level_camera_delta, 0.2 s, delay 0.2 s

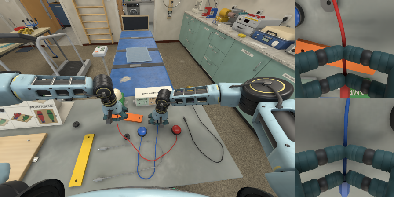R 61 558 286, -6 100 -5, -100 -6 2, 0, tips 19 -6 108, 19 7 109, -19 8 109, -19 -9 108. L -158 458 263, 0 100 0, -99 0 -11, 0, tips 19 4 110, 19 -7 111, -19 -6 107, -19 7 107. Base. Camera 584, 0 75 66, 100 0 0

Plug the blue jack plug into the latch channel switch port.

R542502550505488496500t500502499i500497498m500496498r500503499 L500500500500500500500t500491493i500513489m500507494r500493494 B500500500
